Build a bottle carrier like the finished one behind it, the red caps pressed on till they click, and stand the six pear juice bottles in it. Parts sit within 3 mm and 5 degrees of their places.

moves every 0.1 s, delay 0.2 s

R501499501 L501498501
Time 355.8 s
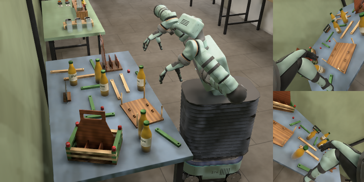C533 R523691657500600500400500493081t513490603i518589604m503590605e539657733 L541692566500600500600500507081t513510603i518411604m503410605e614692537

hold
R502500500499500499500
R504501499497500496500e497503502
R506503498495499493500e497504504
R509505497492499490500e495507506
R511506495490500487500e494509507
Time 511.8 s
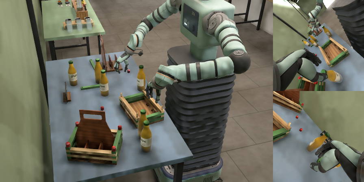C533 R475723651499600496407498463026t513520604i518559605m503559605e516680731 L518695533500600500553500415034t513484605i518438606m504437606e599637511

R492499554501501500500e513472538
R492500554501502500500
R492500553501502500500
R493501552501502500500
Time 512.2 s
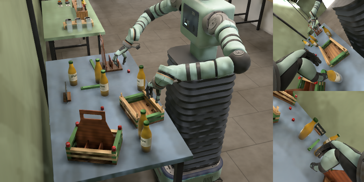C533 R471723677499600498406498465026t513520604i518559605m503559605e524666754 L518695533500600500553500415034t513484605i518438606m504437606e599637511

R493502552501502500500
R492502552
R493504549501501500500
R493506545501502500500
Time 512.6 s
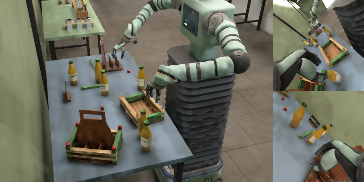C533 R468724697499600499405499468026t513520604i518559605m503559605e529657762 L518695533500600500553500415034t513484605i518438606m504437606e599637511

R494507539
R496509532
R498513522501501500500
R499515513
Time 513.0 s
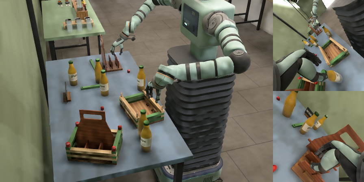C533 R465727716499600499405499469026t513520604i518559605m503559605e534647768 L518695533500600500553500415034t513484605i518438606m504437606e599637511

R500509506
hold
hold
hold
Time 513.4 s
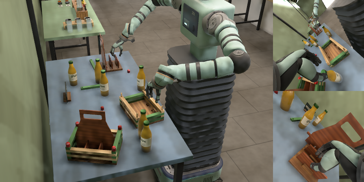C533 R464732721500600500405500470026t513520604i518559605m503559605e535649768 L518695533500600500553500415034t513484605i518438606m504437606e599637511

hold
hold
hold
R501499499
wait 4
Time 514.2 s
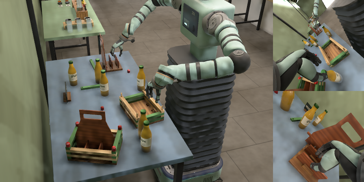C533 R464732721499600500405499470026t513520604i518559605m503559605e535649768 L518695533500600500553500415034t513484605i518438606m504437606e599637511

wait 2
R500506500t500504500i500495500m500495500
R500514499
R501515499i500495500m500495500
R501512500t500504500i500495500m500495500
R501509500i500495500m500495500
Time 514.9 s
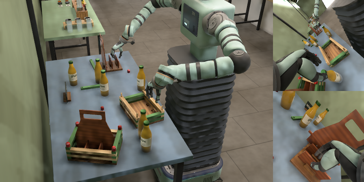C533 R464736720500600500405500470019t513523604i518555605m503555605e535652767 L518695533500600500553500415034t513484605i518438606m504437606e599637511

R501507500t500503500i500495500m500495500
R501503501t500503500i500495500m500495500
Rt499503500i500495500m500495500
R501499500t499504500i500494500m500495500
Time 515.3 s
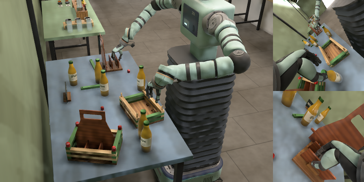C533 R464741720499600500405500470010t513526604i518549605m503549605e535656766 L518695533500600500553500415034t513484605i518438606m504437606e599637511

Rt500504500i500495500m500495500
Rt500504500
Rt500503499i500496498m500499499
Rt501509497i499492497m501497498
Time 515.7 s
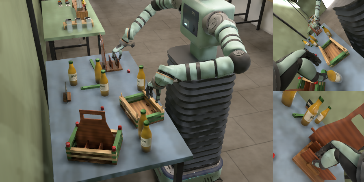C533 R464741720499600500405499470003t513529605i518544606m503544606e535656765 L518695533500600500553500415034t513484605i518438606m504437606e599637511

Rt502515494i499489495m501496497
Rt502516494m501495497
Rt502516494i499488495m500494497
R501499500499500499500t502515494
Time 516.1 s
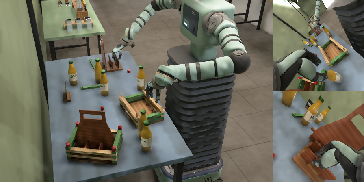C533 R464741720499600500405499470000t513530604i518543606m504544605e535656765 L518695533500600500553500415034t513484605i518438606m504437606e599637511

Ri498491496
R501498500500500500500i496491496
Rt501516494m501495498
Rt500516494
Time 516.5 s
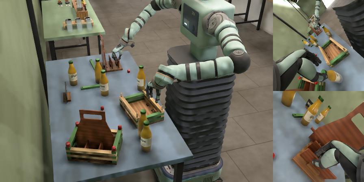C533 R464741720500600499405500470000t514530604i520543605m503543605e535656765 L518695533500600500553500415034t513484605i518438606m504437606e599637511

hold
hold
hold
hold
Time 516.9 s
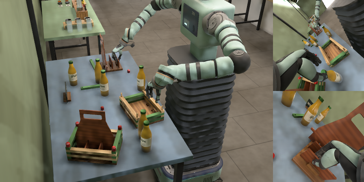C533 R464741720500600500405500470000t513531604i518543606m504543605e535656765 L518695533500600500553500415034t513484605i518438606m504437606e599637511

hold
R501489500
R501478500
R502470497500496500500
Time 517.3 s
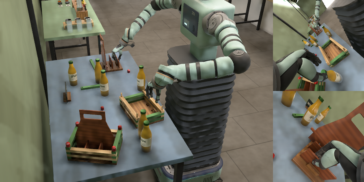C533 R464740720500600500405500470000t513531604i518543606m504543605e535656765 L518695533500600500553500415034t513484605i518438606m504437606e599637511

R502467491500491500500
R503466477500487500500
R504468463500485500500
R505475453500484500500
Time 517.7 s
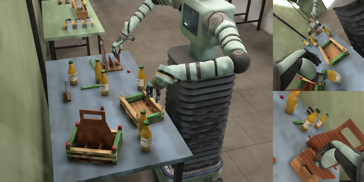C533 R465726715500600500409500459000t513531604i518543606m504544605e532644768 L518695533500600500553500415034t513484605i518438606m504437606e599637511

R506482449500483500500
R506488446499482500500e477508484
R506492446499482500500
R507495446500483500500
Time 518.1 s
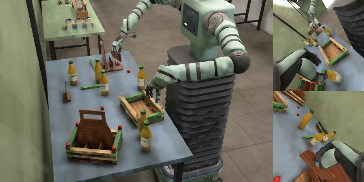C533 R466718696500600500420500440000t513531604i518543606m504544606e527644765 L518695533500600500553500415034t513484605i518438606m504437606e599637511

R509496445500483500500
R510496446499483500500
R511496446499483500500
R513496447500483500500
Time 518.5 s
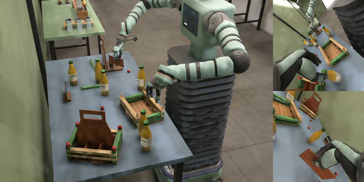C533 R469717672500600500439500421000t513531604i518543606m504544606e516650755 L518695533500600500553500415034t513484605i518438606m504437606e599637511

R515497447500483500500
R517497448499483500500
R519496449499483500500
R522496450500483500500
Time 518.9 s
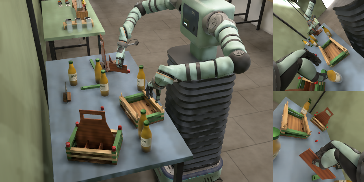C533 R476716645500600500464500407000t513531604i518543606m504544606e504658736 L518695533500600500553500415034t513484605i518438606m504437606e599637511

R524496451500483500500
R525496452499483500500
R527496452499483500500
R528496453500483500500
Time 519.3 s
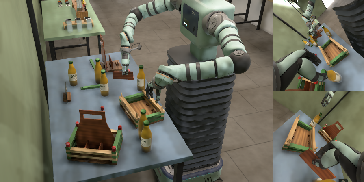C533 R484715626500600500487500401000t513531604i518543606m504544606e498660723 L518695533500600500553500415034t513484605i518438606m504437606e599637511

R529497455500483500500
R530498455499483500500
R530499456499483500500
R528502459499485500500
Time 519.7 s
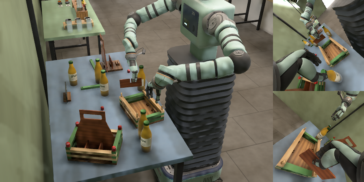C533 R497715604500600501513501401000t513531604i518543606m504544606e495661702 L518695533500600500553500415034t513484605i518438606m504437606e599637511

R525505463499486500500
R521509470499488500500
R516512477499490500500
R511514486500492500500
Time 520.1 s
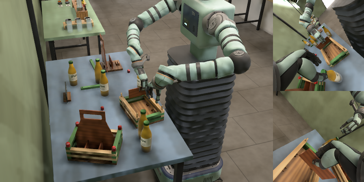C533 R509718585501600500537500407000t513531604i518543606m504544606e500663678 L518695532500600500553500415034t513484605i518438606m504437606e599637511

R506515494500494501500
R503509498
R501502501
hold
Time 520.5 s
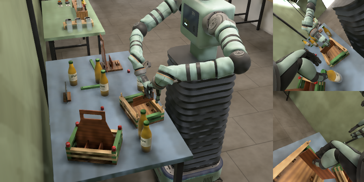C533 R512724580500600500546500411000t513531604i518543606m504544606e504667671 L518695533500600500553500415034t513484605i518438606m504437606e599637511

hold
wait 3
R500498502
hold
hold
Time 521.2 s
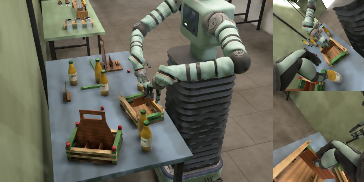C533 R512724580500600500545500411000t513531604i518543606m504544606e504667672 L518695533500600500553500415034t513484605i518438606m504437606e599637511

hold
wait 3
R502499501497501500500
R502501502495502500500
R502502502494502500500
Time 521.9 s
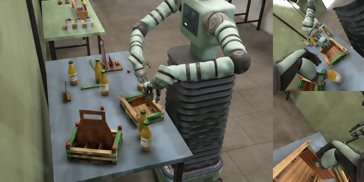C533 R512724581500600500545500411000t513531604i518543606m504544606e504667672 L518695533500600500553500415034t513484605i518438606m504437606e599637511

R502502502495502501500
R501502502497502501500
R501503501
R501505501
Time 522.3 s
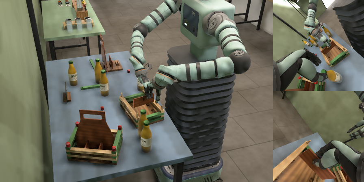C533 R512725580499600493543494410000t513531604i518543606m504544606e505670675 L518695533500600500553500415034t513484605i518438606m504437606e599637511

R501506501
R501504501
hold
hold
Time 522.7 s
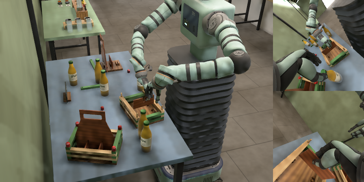C533 R512728580499600492542493410000t513531604i518543606m504544606e506671676 L518695533500600500553500415034t513484605i518438606m504437606e599637511

hold
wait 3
R501507501
R501516501
R501520501
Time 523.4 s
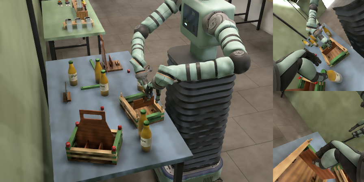C533 R512728580499600492542493410000t513531604i518543606m504544606e506672675 L518695533500600500553500415034t513484605i518438606m504437606e599637511

R501519501
R500515502
R500510501
R501504501
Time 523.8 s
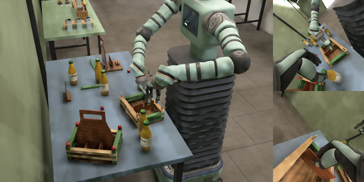C533 R513737580499600492542493410000t513531604i518543606m504544606e510676674 L518695533500600500553500415034t513484605i518438606m504437606e599637511

hold
hold
hold
hold
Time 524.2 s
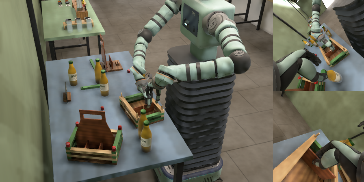C533 R513740580499600492542493410000t513531604i518543606m504544606e511677673 L518695533500600500553500415034t513484605i518438606m504437606e599637511

hold
R500501501
R500504501
hold
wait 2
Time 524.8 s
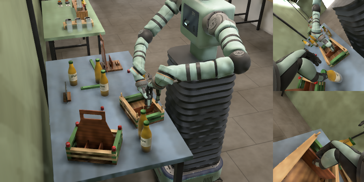C533 R512741580499600492542493410000t513531604i518543606m504544606e512677673 L518695533500600500553500415034t513484605i518438606m504437606e599637511

Rt501508497i499495498m500497498
Rt500499500i500499500m500499500
R501497502i500501500m500501500
Rt500499500i500502500m500502500
Rt500499500m500503500
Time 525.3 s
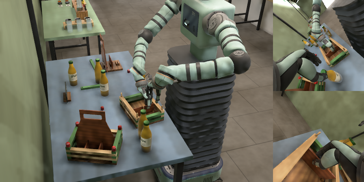C533 R512741580499600492542493410002t513530604i518544606m504544606e512677673 L518695533500600500553500415034t513484605i518438606m504437606e599637511

Rt500498500i500503500m500503500
Rt500492500i500511500m500510500
Rt500494500i500509499
Rt500497500
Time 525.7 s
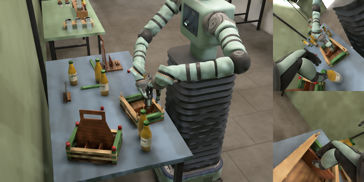C533 R512741580499600492542493410006t512528604i518546606m504547606e512677673 L518695533500600500553500415034t513484605i518438606m504437606e599637511

Ri500503500m500502500
R501496501t500501500i500501500
R501488501
R499480503499501500500
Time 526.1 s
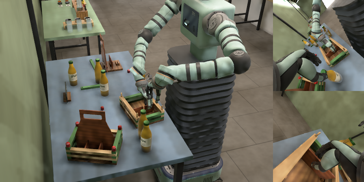C533 R513741580499600492542493410020t512523604i518555605m504555606e512677673 L518695533500600500553500415034t513484605i518438606m504437606e599637511

R497476509500504500500
R494476518500507499500
R488480530500511499500
R484485541501515500500
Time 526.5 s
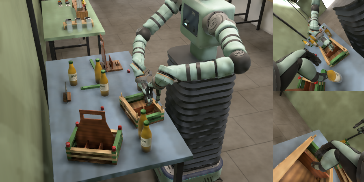C533 R512734582498600492540493408019t512524604i518555605m504555606e508675676 L518695533500600500553500415034t513484605i518438606m504437606e599637511

R482490547501516500500
R481493548501516499500
R480494548501517499500
R480496549501517499500
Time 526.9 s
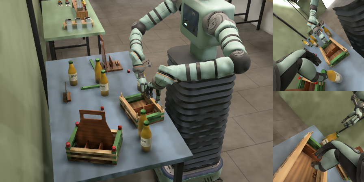C533 R505728598497600493520493402019t512524604i518555605m504555606e502673695 L518695533500600500553500415034t513484605i518438606m504437606e599637511

R480497549501517499500
R480498549501516499500
R480498549501516500500
R480498549501517500500
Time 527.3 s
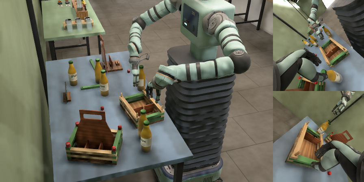C533 R496726619497600494494494400019t512524604i518555605m504555606e503672717 L518695533500600500553500415034t513484605i518438606m504437606e599637511

R480499548501517499500
R480500548501517499500
R479500549501517500500
R480500548501516499500
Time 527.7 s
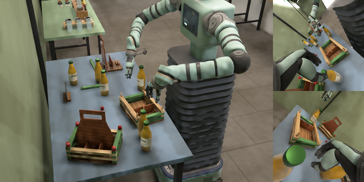C533 R487726640497600496469495405019t512524604i518555605m504555606e509669735 L518695533500600500553500415034t513484605i518438606m504437606e599637511

R480500549501516499500
R480500548500517499500
R480500548500517500500
R479500549501517500500
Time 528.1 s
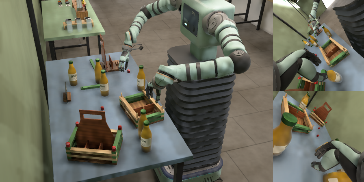C533 R477726661497600498446497416019t512524604i518555605m504555606e517664748 L518695533500600500553500415034t513484605i518438606m504437606e599637511

R480501549501517499500
R480502548500517499500
R480502547500516500500
R480502546501516500500
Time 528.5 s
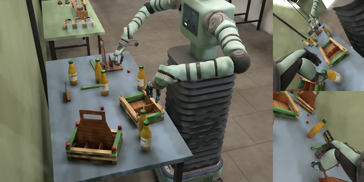C533 R468727683498600499426498433019t512524604i518555605m504555606e523658758 L518695533500600500553500415034t513484605i518438606m504437606e599637511

R482502544501516499500
R484502540500514499500
R486504535500512500500
R488505529501511500500
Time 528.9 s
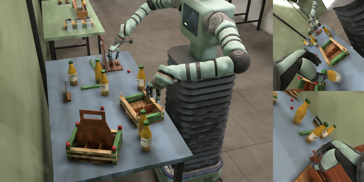C533 R459728703500600499412499453019t512524604i518555605m504555606e527654762 L518695533500600500553500415034t513484605i518438606m504437606e599637511

R491508522501508500500
R495508515500506500500
R498504507
hold
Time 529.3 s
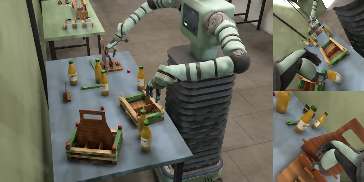C533 R453732717500600499405500468019t512524604i518555605m504555606e529654763 L518695533500600500553500415034t513484605i518438606m504437606e599637511

R501499500
hold
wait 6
R501499499
hold
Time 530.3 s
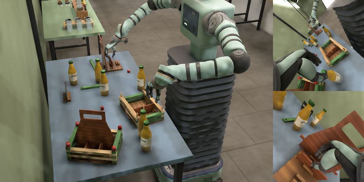C533 R453733718500600499405500470019t512524604i518555605m504555606e529654763 L518695533500600500553500415034t513484605i518438606m504437606e599637511

hold
R501498500
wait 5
R502505501
R503512501500499501500
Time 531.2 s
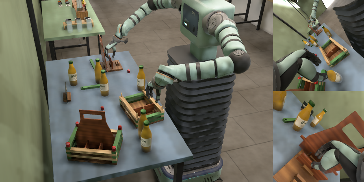C533 R453733717500600499405500470019t512524604i518555605m504555606e529654763 L518695533500600500553500415034t513484605i518438606m504437606e599637511

R503514500
R502512500
R501509500
R501506501
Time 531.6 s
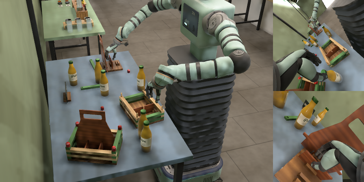C533 R454738717500600499405499469019t512524604i518555605m504555606e529658762 L518695533500600500553500415034t513484605i518438606m504437606e599637511

R501502500
hold
hold
R501499501t500502500i500498500m499496499
